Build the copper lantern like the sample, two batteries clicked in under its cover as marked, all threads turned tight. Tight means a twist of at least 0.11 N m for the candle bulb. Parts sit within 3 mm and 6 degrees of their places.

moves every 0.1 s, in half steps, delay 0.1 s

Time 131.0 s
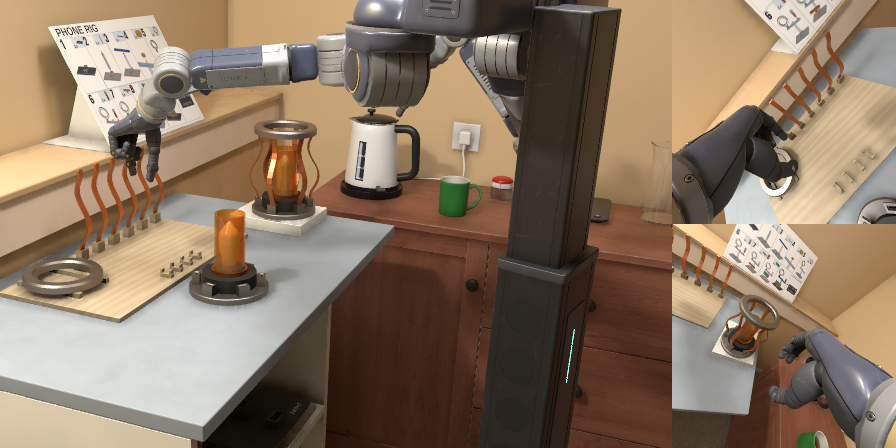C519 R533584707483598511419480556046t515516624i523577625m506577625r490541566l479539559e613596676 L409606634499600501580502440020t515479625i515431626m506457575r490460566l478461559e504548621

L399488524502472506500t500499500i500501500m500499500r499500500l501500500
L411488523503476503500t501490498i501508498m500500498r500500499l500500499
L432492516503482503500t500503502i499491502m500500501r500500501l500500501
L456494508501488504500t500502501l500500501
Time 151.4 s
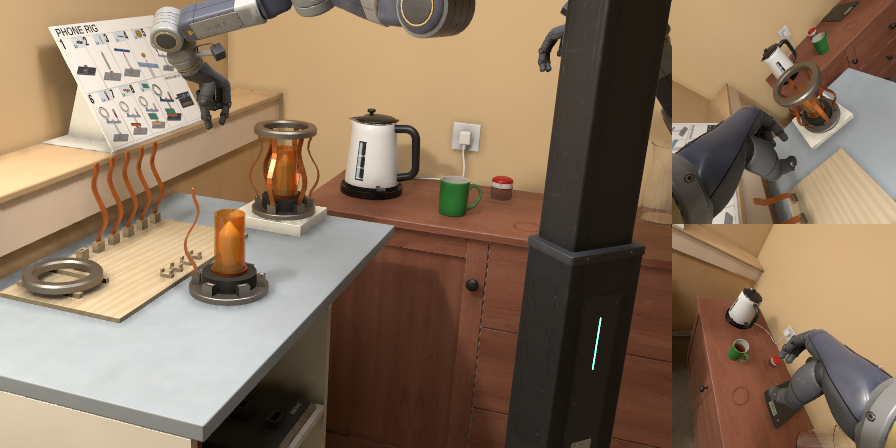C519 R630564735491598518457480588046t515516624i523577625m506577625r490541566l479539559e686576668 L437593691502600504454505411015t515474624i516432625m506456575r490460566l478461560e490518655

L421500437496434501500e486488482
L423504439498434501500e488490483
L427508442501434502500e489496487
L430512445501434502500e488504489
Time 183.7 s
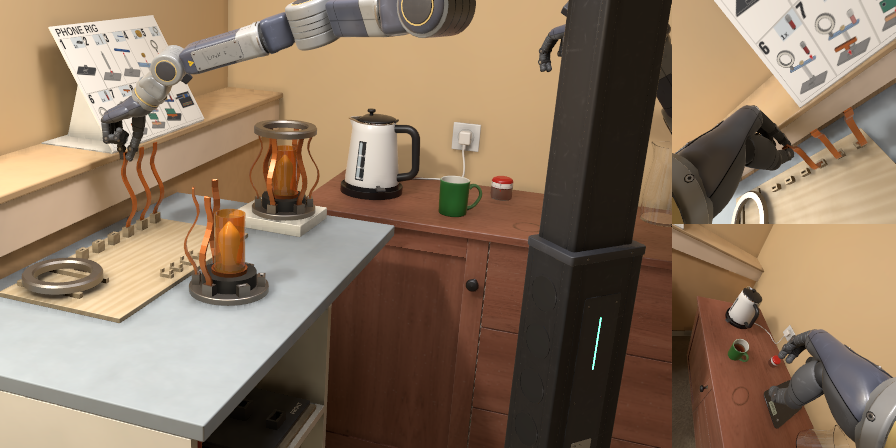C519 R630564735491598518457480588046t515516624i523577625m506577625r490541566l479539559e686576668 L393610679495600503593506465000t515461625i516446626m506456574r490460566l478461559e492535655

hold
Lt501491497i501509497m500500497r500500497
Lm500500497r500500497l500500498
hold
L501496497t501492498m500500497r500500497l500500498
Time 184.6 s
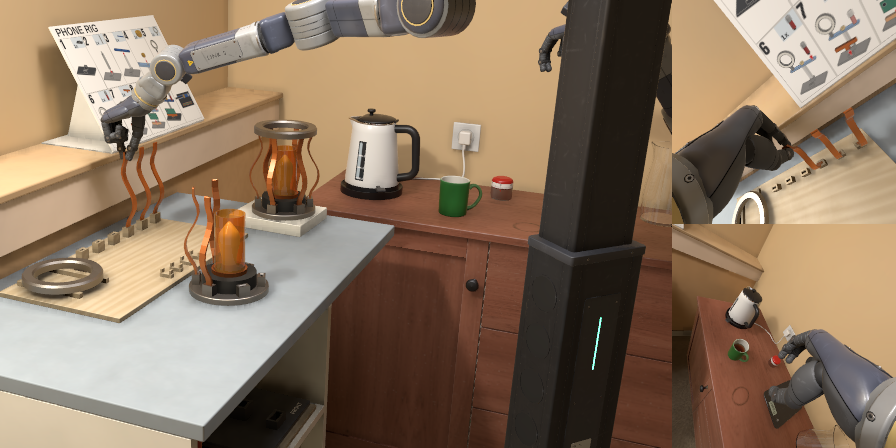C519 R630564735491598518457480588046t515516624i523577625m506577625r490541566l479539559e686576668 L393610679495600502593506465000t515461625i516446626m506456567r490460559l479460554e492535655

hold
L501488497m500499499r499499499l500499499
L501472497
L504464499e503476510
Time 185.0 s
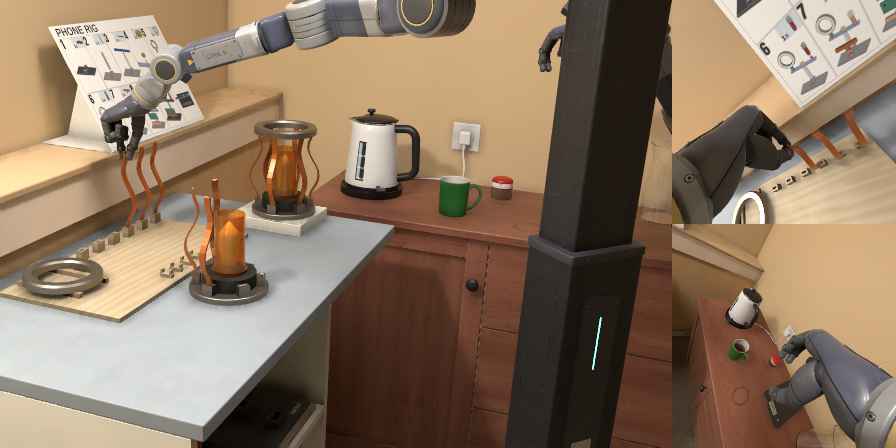C519 R630564735491598518457480588046t515516624i523577625m506577625r490541566l479539559e686576668 L393609679495600502593506465000t515461625i516446626m506456564r490459558l478459553e492534655

L503464497e504472507
L503472497
L503486497
hold
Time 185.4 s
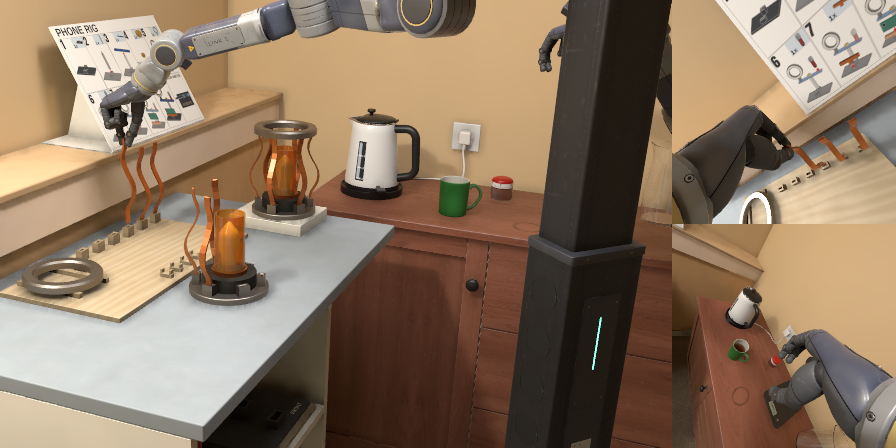C519 R630564735491598518457480588046t515516624i523577625m506577625r490541566l479539559e686576668 L393602679495600503593506465000t515461625i516446626m506455564r490458558l478459552e493529657

hold
hold
L501498497
hold
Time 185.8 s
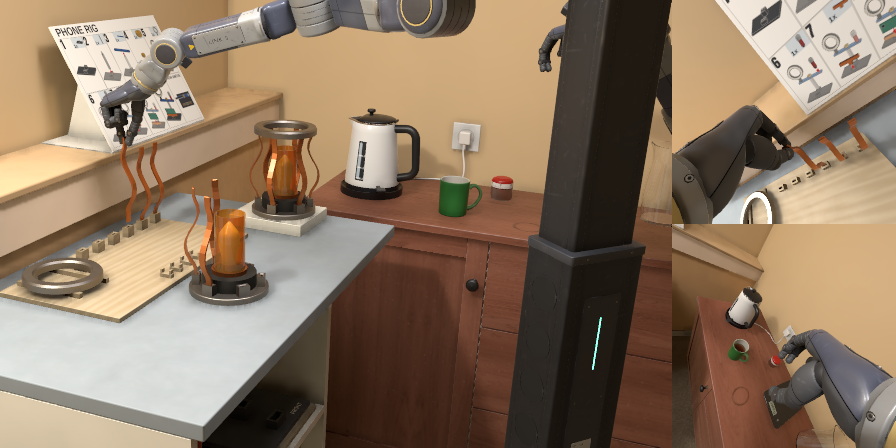C519 R630564735491598518457480588046t515516624i523577625m506577625r490541566l479539559e686576668 L393602679495600502593506465000t515461625i516446626m506455564r490458558l478459552e493529657

L509496495500496500500
L516496491500492500500
L527492487500486500500
L542492480500480500500
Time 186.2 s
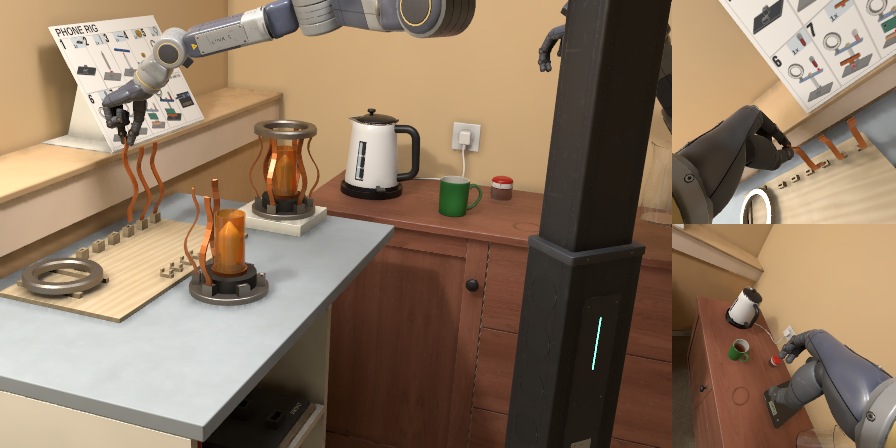C519 R630564735491598518457480588046t515516624i523577625m506577625r490541566l479539559e686576668 L395602679495600502594506467000t515461625i516446626m506455565r490458558l478459552e495528659

L560490472501470502500
L574490463498462501500
L586490455497454499500e594500545
L594490447499448498500
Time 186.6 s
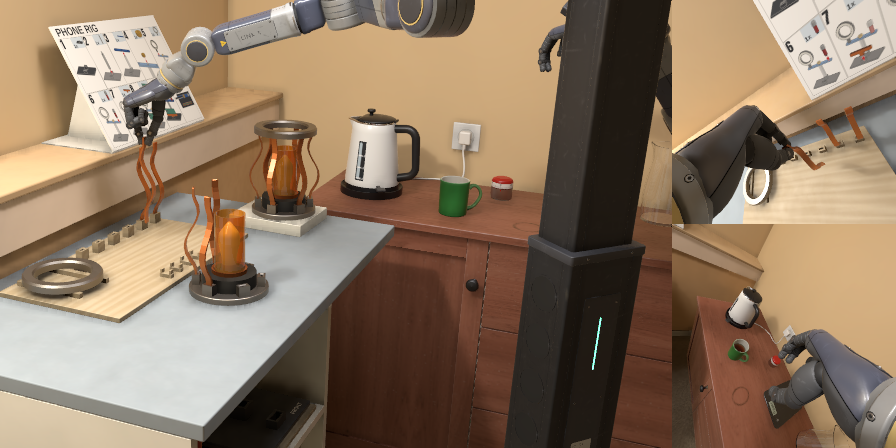C519 R630564735491598518457480588046t515516624i523577625m506577625r490541566l479539559e686576668 L407600673494600501599506489000t515461625i516446626m506455565r490458558l478459552e509526669

L598490439500446500500
L599490435498444501500e603534519
L597490431497442499500e594532510
L594492426497440499500e578530502
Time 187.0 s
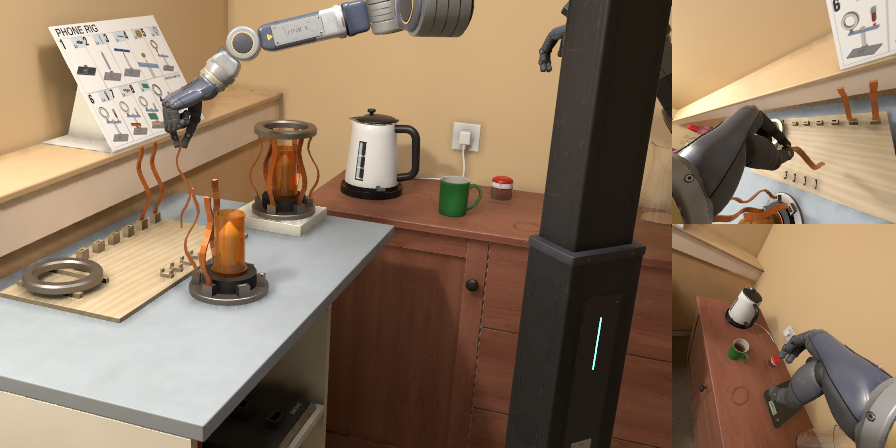C519 R631564735491598518457480588046t515516624i523577625m506577625r490541566l479539559e686576668 L428598661493600499595507529000t515461625i516446626m506455565r490458558l478459552e532530676

L591492422499440498500e566524498
L586496420499442498500e553520495
L578502422499446498500e542516495
L572508429499452498500e527516493
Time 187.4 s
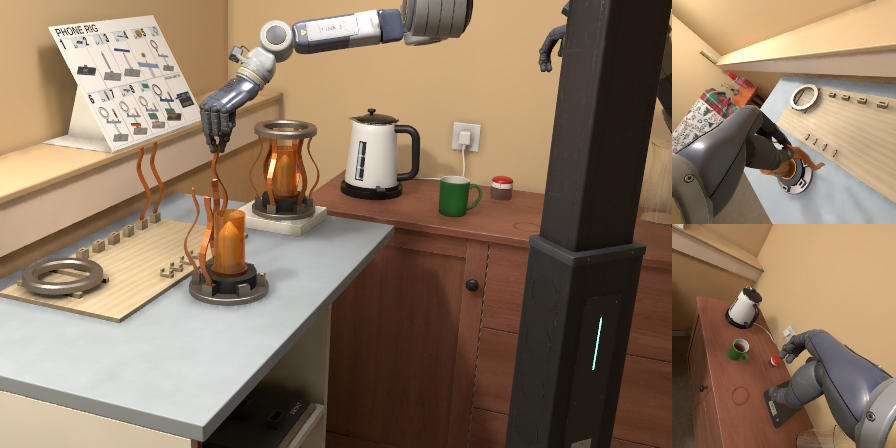C519 R631564735491598518457480588046t515516624i523577625m506577625r490541566l479539559e686576668 L449596645495600496574507567000t515461625i516446626m506455565r490458558l478459552e548535676

L558514439497460497500e522514495
L543518452497468497500
L529520466499478498500
L517520480500488500500
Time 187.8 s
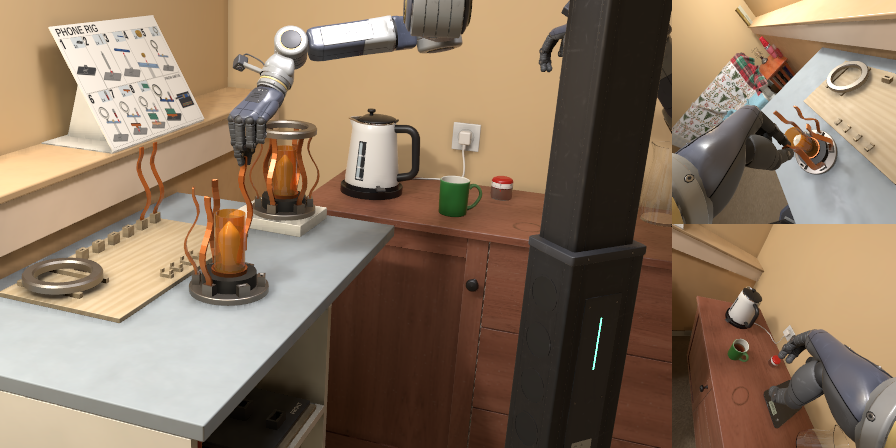C519 R631564735491598518457480588046t515516624i523577625m506577625r490541566l479539559e686576668 L462599632497600494549507587000t515461625i516446626m506455565r490458558l478459552e553538675

L507516489499494498500
L502510493
hold
L499502498
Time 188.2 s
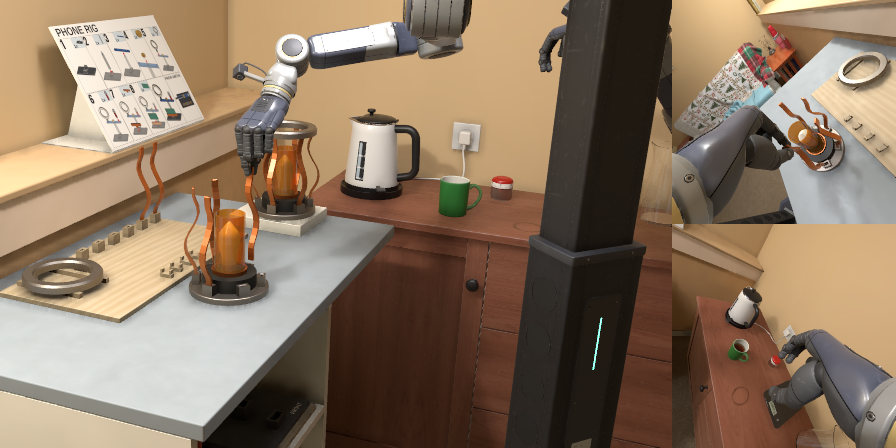C519 R631564735491598518457480588046t515516624i523577625m506577625r490541566l479539559e686576668 L465602630498600494544507590000t515461625i516446626m506455565r490458558l478459552e554540674

hold
hold
hold
hold
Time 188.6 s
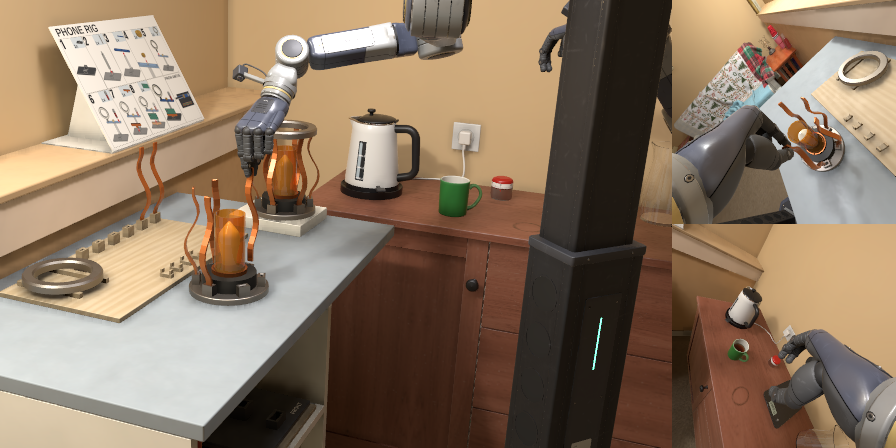C519 R631564735491598518457480588046t515516624i523577625m506577625r490541566l479539559e686576668 L465602630498600494544507589000t515461625i516446626m506455565r490458558l478459552e554540674

hold
L497500497
hold
L497500497
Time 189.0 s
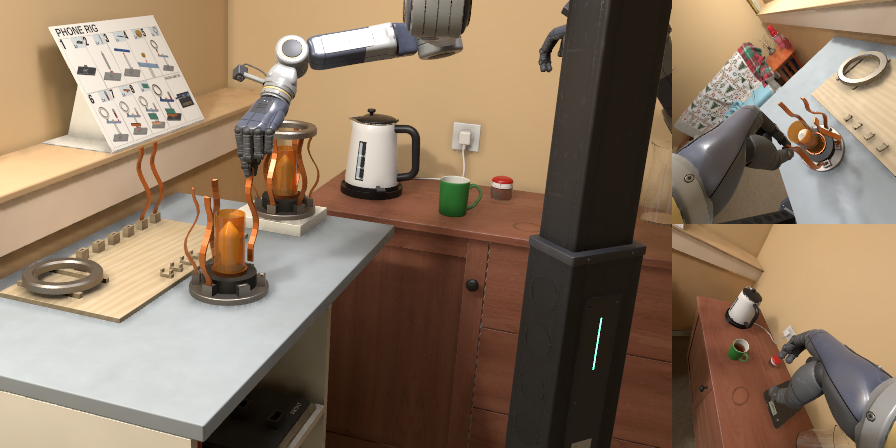C519 R631564735491598518457480588046t515516624i523577625m506577625r490541566l479539559e686576668 L465602630498600494544507589000t515461625i516446626m506455565r490458558l478459552e553540674

hold
L499500498
hold
hold
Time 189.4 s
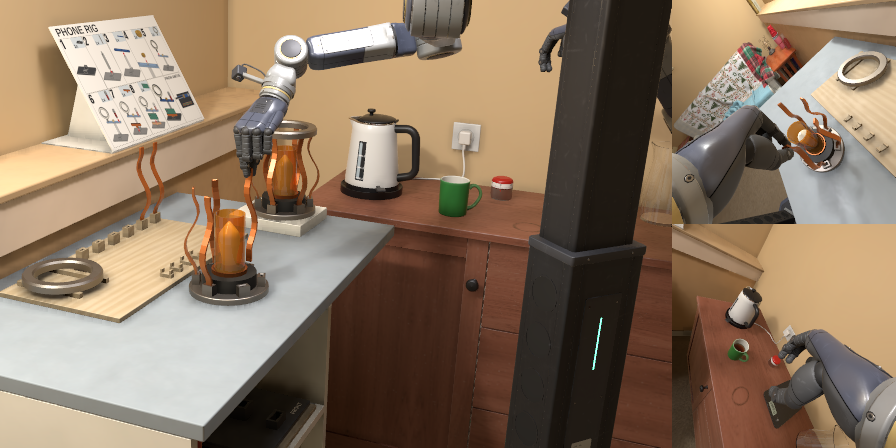C519 R631564735491598518457480588046t515516624i523577625m506577625r490541566l479539559e686576668 L464602630498600494544507589000t515461625i516446626m506455565r490458558l478459552e553540674

hold
hold
hold
hold
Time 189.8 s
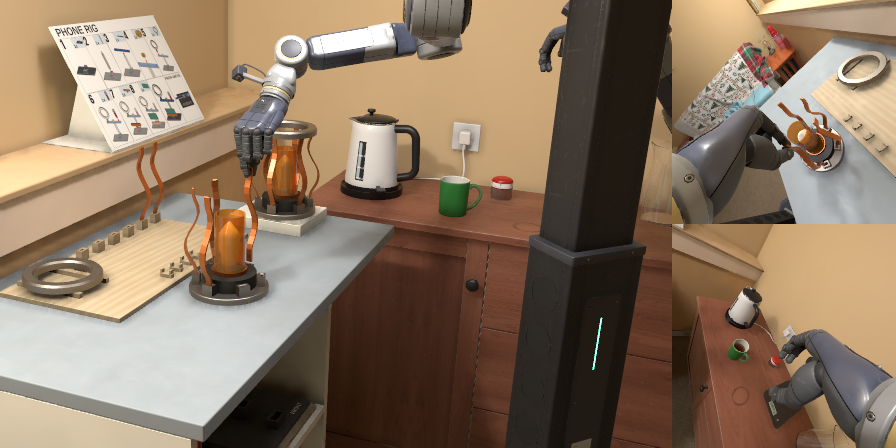C519 R631564735491598518457480588046t515516624i523577625m506577625r490541566l479539559e686576668 L464603630498600494544507589000t515461625i516446626m506455565r490458558l478459552e553540674

L497502499
L496502499
hold
L497502499
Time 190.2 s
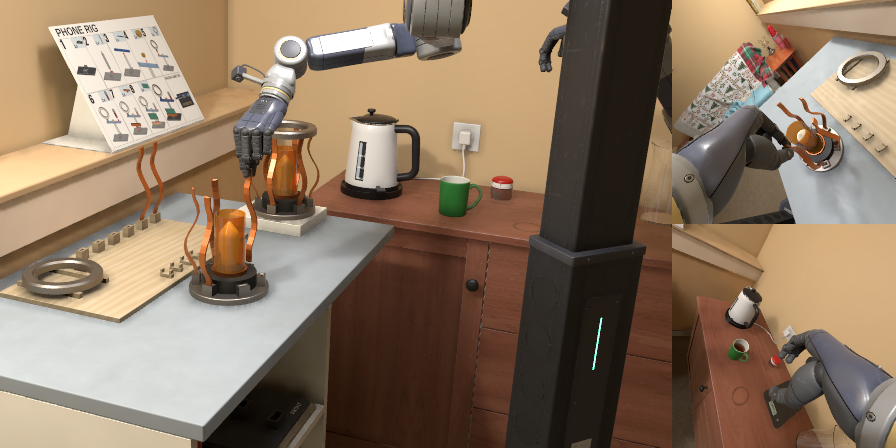C519 R631564735491598518457480588046t515516624i523577625m506577625r490541566l479539559e686576668 L464603630498600494544507589000t515461625i516446626m506455565r490458558l478459552e553541674

hold
hold
hold
hold
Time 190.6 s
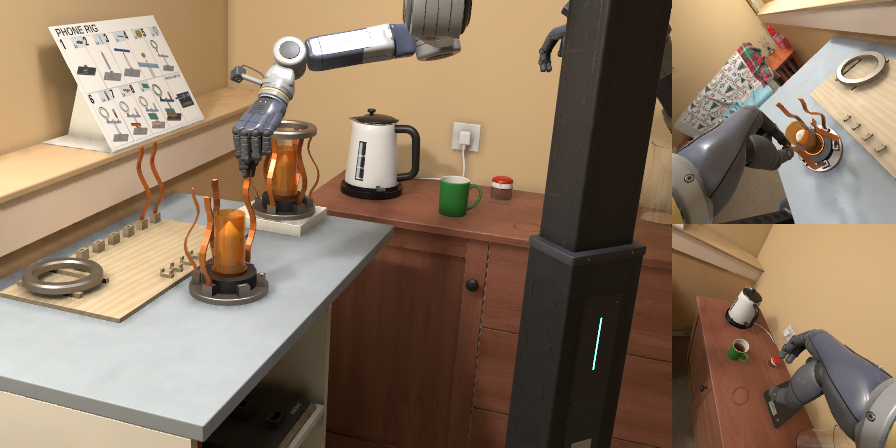C519 R631564735491598518457480588046t515516624i523577625m506577625r490541566l479539559e686576668 L464603630498600494544507589000t515461625i516446626m506455565r490458558l478459552e553541674

hold
hold
hold
hold
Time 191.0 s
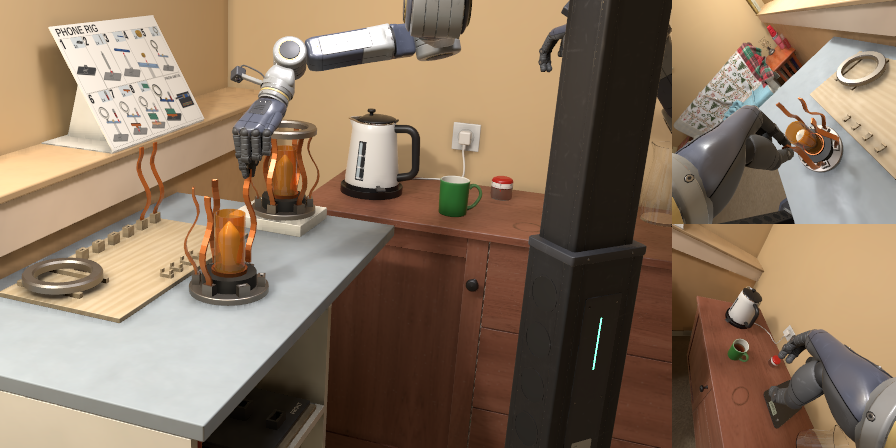C519 R631564735491598518457480588046t515516624i523577625m506577625r490541566l479539559e686576668 L464603630498600494544507589000t515461625i516446626m506455565r490458558l478459552e553541674

hold
hold
L497502497
hold
L499502496
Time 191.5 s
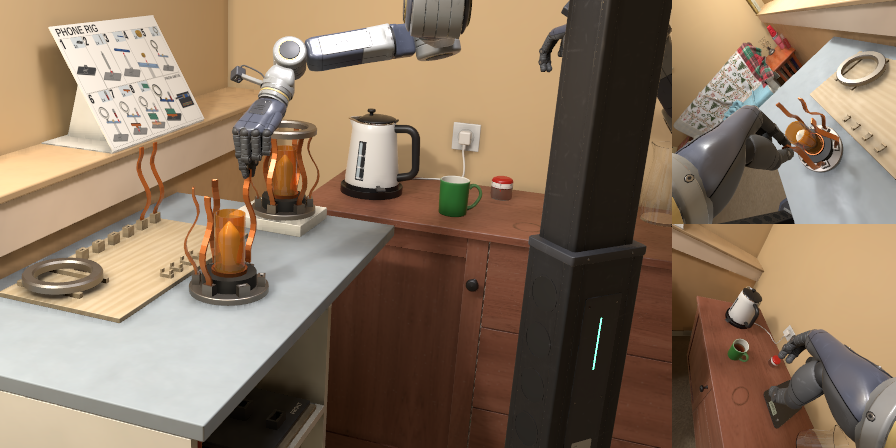C519 R631564735491598518457480588046t515516624i523577625m506577625r490541566l479539559e686576668 L463603630498600494544507589000t515461625i516446626m506455565r490458558l478459552e552541674

L501504497t502491497r500499499
L501506497
L499506498
L499510496
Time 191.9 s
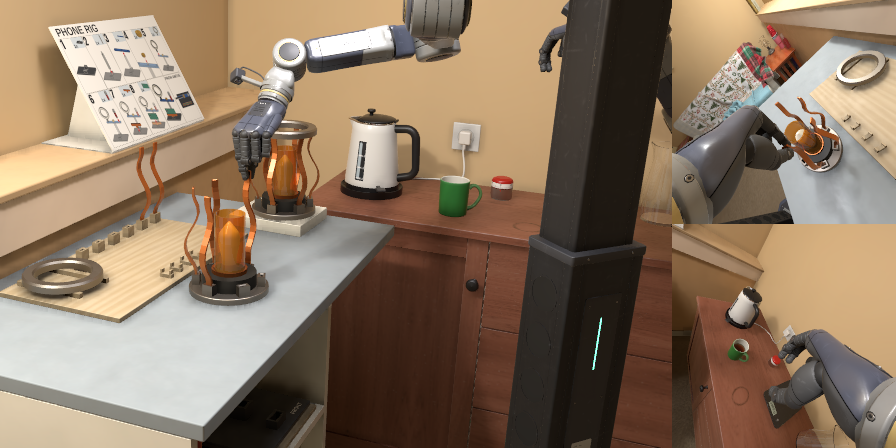C519 R631564735491598518457480588046t515516624i523577625m506577625r490541566l479539559e686576668 L463604630498600494544507589000t515461625i516446626m506455565r490458557l478459552e552541674

L499512496
L499514496e498502501
L501516496e498502501
L499514496
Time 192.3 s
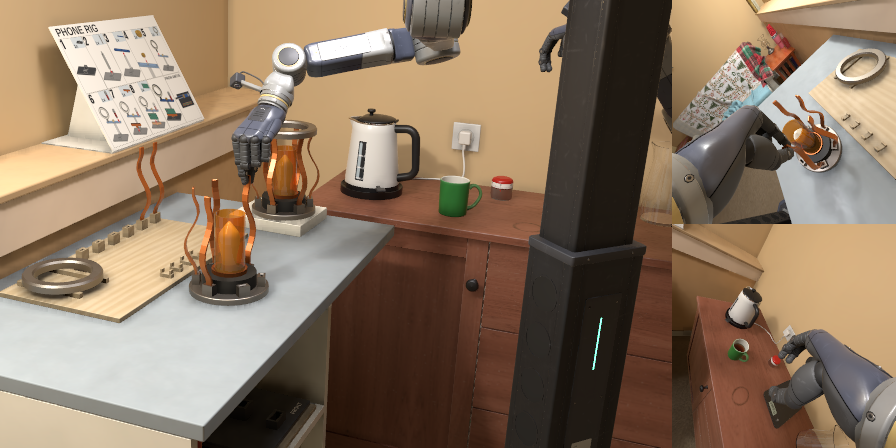C519 R631564735491598518457480588046t515516624i523577625m506577625r490541566l479539559e686576668 L463607630498600494544507589000t515461625i516446626m506455565r490458557l478459552e552543674

L499512496
hold
L501504497
hold
